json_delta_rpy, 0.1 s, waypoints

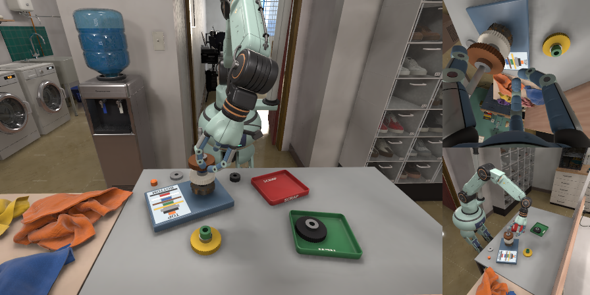R 544 -88 170, -8 -40 -91, 98 -22 1, 60, tips 0 -90 143, 10 6 147, -10 6 147. Base. Camera 1043 -61 480, -89 1 -46, 1 100 0

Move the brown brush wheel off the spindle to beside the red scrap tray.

{"arm": {"position": {"x": -14.9, "y": -16.9, "z": 2.2}, "rotation": {"roll": -3.5, "pitch": 1.2, "yaw": -0.3}, "grip": 0.43, "thumb": {"thumb_x": 0.0, "thumb_y": -3.3, "thumb_z": -0.9}, "index": {"index_x": -0.1, "index_y": 0.0, "index_z": 0.0}, "middle": {"middle_x": 0.5, "middle_y": -0.2, "middle_z": 0.1}}, "base": {"forward": 0.2, "left": 0.1, "turn_left": 0.0}}
